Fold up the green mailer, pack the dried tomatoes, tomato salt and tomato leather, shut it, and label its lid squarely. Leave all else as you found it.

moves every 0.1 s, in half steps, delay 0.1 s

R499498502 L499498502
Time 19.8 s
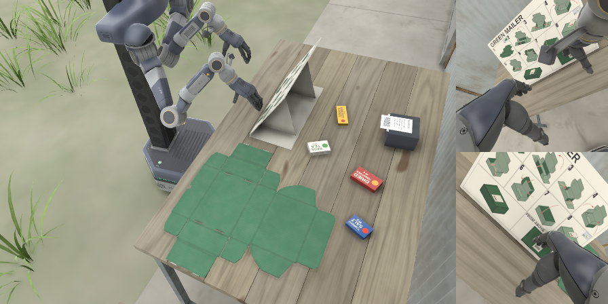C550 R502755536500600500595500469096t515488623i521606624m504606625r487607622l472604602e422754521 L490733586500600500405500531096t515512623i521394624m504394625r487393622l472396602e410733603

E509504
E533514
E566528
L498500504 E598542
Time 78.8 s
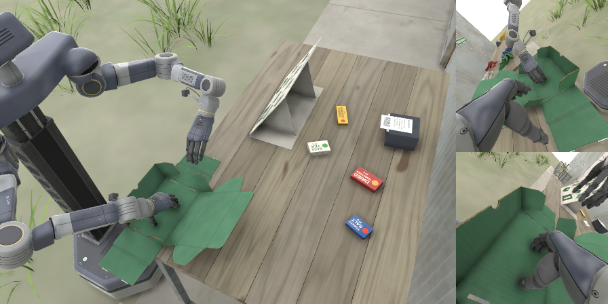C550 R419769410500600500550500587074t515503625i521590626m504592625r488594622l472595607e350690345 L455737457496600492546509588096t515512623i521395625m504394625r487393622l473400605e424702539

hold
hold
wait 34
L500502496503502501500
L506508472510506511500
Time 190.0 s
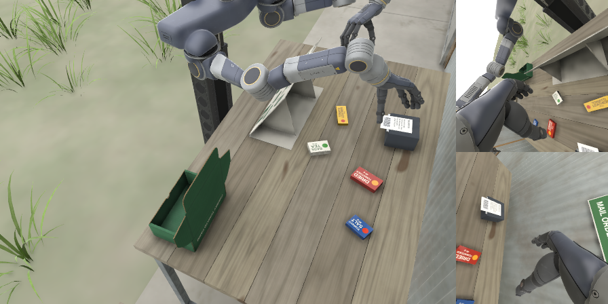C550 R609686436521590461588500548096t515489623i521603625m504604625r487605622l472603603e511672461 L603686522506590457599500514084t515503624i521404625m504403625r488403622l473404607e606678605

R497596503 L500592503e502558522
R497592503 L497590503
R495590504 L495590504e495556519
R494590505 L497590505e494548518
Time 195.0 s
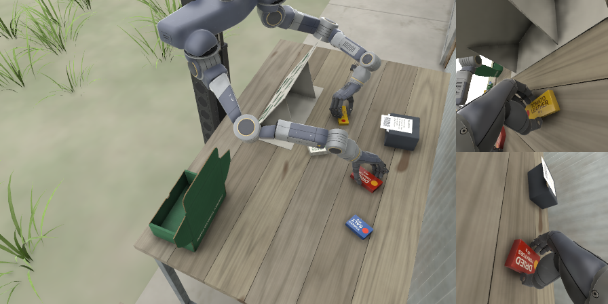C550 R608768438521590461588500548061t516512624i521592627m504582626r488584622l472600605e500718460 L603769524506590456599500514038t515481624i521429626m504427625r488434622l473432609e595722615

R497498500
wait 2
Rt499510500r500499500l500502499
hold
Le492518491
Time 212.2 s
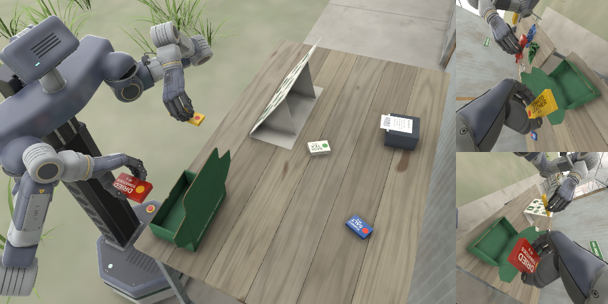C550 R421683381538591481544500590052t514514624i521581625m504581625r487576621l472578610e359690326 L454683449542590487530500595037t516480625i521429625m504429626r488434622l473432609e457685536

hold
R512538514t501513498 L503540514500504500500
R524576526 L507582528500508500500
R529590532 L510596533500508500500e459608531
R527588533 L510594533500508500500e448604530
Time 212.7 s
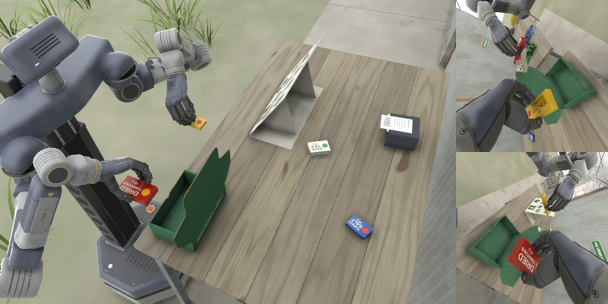C550 R425694385537591481544500590052t514514624i521581625m504581625r487576621l472578610e361699327 L455695452541590485533500594037t516480625i521429625m504429626r488434622l473432609e452702540

R525588532499498498500 L507594532500510500500e439606521
R527588532 L506594530500510500500e429604515
R527588532 L508594530500508500500e421596507
R528588531 L508586530502508499500
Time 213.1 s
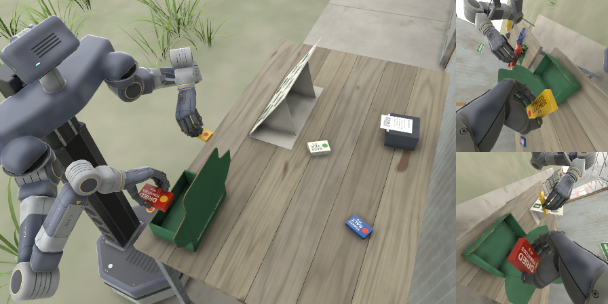C550 R432717393538591481543501590052t514514624i521581625m504581625r487576621l472578610e362712331 L458719460540590482540501592037t516480625i521429625m504429626r488434622l473432609e436725544

R527588529502498499500e498554523 L503552519
R527588529e494552525 L499516507
R523590524e491554527 L498500501500500500500
R519594520e483554528
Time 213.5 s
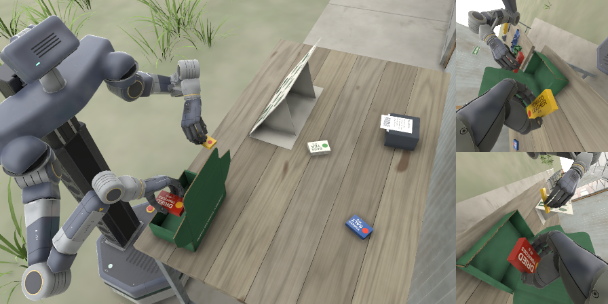C550 R438734398538591482543500590052t514514624i521581625m504581625r487576621l472578610e361724336 L459726462540590481542500591037t516480625i521429625m504429626r488434622l473432609e430731544

R512596510
R506596504t502513499
R502590499 L497498499
R499580498
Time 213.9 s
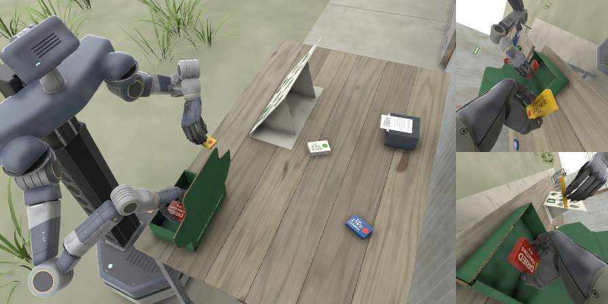C550 R441758401538591482543500590052t515514624i521581625m504581625r487576621l472578610e353736343 L459726462540590481542500591037t516480625i521429625m504429626r488434622l473432609e430731544

R497560499
R497540499
R498520501 Lt499488498
hold
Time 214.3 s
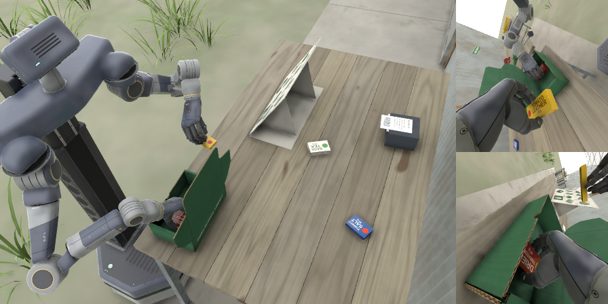C550 R441768400538591482543500590052t516514624i521581625m504581625r487576621l472578610e349739347 L459726462540590481542500591037t516480625i521429625m504429626r488434622l473432609e430731544

hold
hold
hold
R499498498 L498500501
R499500498 L500500500
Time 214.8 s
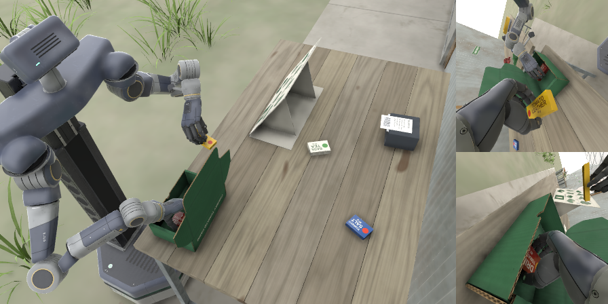C550 R441768400538591482543500590052t515514624i521581625m504581625r487576621l472578610e349739346 L459726462540590481542500591037t514480624i521429625m504428626r488434622l473432609e430731544

Rt500514498r500500501
hold
Rr500498500
Lt502488498
Rt500507499i500496500m500498500r500499500
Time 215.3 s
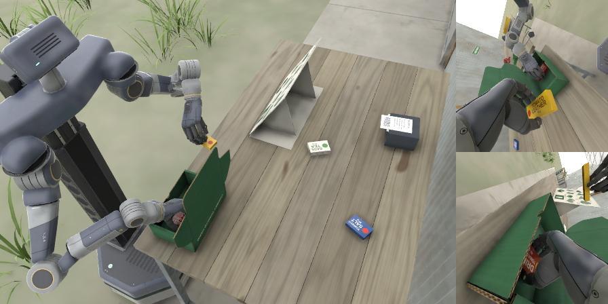C550 R441768400538591482543500590052t515514624i521581625m504581625r487576622l472578610e349739346 L459726462540590481542500591037t515480624i521429625m504428626r488434622l473432609e430731544

Rt501500500i500500501m500500501r500501500
Rt500499500i500502500m500502500r500502500l500502500
Rt500498500i500502500m500503500r500503500l500503500
Rt500497500i500503499m500504499r500504500l500505500
Rt500491500i500507500m500507500r500512500l500510499
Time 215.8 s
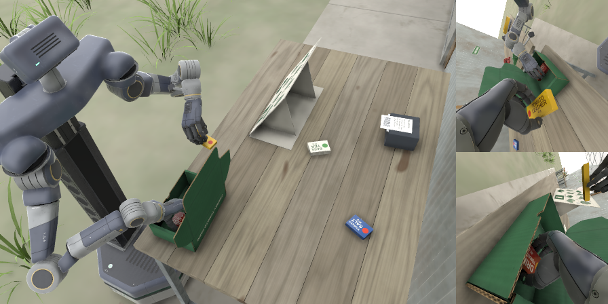C550 R441768400538591482543500590057t515512624i521584625m504584625r487578622l472581610e349739346 L459726462540590481542500591037t516480624i521429625m504429626r488434622l473432609e430731544

Rm500505500r500512500l500509499
Rl500507499
Rt500498500m500501500r500503499
hold
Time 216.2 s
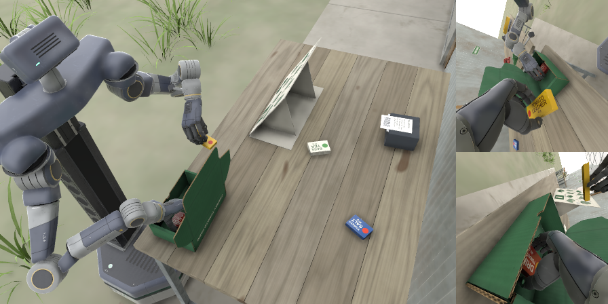C550 R441768400538591482543500590072t515503624i521590625m504590625r487590622l472592608e349739346 L459726462540590481542500591037t516480624i521429625m504429626r488434622l473432609e430731544

hold
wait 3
R498482501
R498450501
R498428501e534468474
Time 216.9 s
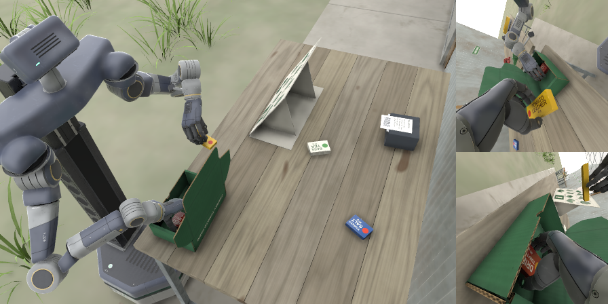C550 R441765400538591482543500590072t515503624i521590625m504590625r487590621l472592608e351738345 L459726462540590481542500591037t516480624i521429625m504429626r488434622l473432609e430731544

R498422501
R496422495
R489422487502500504500
R476432469505500511500 L492506479
